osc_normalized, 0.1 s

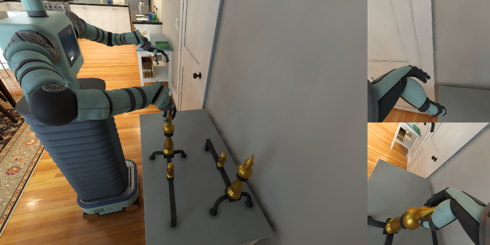R 454 -286 1076, -1 -2 -100, 65 76 -2, 23, tips 12 21 104, 18 57 106, 3 56 105. L 500 202 1158, 32 -56 -76, -87 -50 0, 69, tips 13 1 104, 18 -81 106, 3 -80 106. Base. Camera 350 -865 1552, 22 73 -64, 97 -24 6

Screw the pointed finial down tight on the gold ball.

[0.001, 0.003, -0.002, -0.002, -0.004, -0.276, 0.80, 0.000, 0.000, 0.000, 0.000, 0.000, 0.000, 0.000, 0.000, 0.000, 0.000, 0.000, 0.000, 0.000, 0.000, 0.000, -0.73, 0.000, 0.000, 0.000, 0.000, 0.000, 0.000, 0.000, 0.000, 0.000, 0.000, 0.000, 0.000]
